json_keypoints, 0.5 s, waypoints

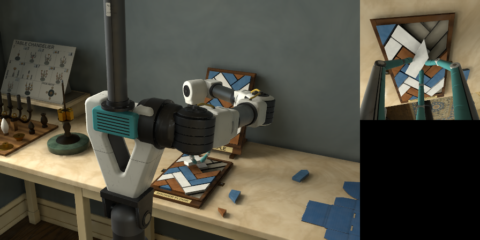R 546 26 60, -10 -10 -99, -54 -83 14, 35, tips 0 -30 199, 16 14 197, -15 14 197. Base. Camera -945 -665 916, 82 42 -38, 46 -89 0
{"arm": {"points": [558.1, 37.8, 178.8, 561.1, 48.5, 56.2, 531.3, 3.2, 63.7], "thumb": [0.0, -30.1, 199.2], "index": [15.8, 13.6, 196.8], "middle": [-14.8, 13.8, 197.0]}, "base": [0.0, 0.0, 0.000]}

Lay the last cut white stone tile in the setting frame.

{"arm": {"points": [577.0, -23.9, 171.4, 575.4, -26.2, 49.9, 548.9, -54.6, 57.2], "thumb": [0.0, -14.7, 195.6], "index": [9.8, 3.6, 194.8], "middle": [-9.8, 2.8, 194.0]}, "base": [-0.1, -0.2, 0.000]}
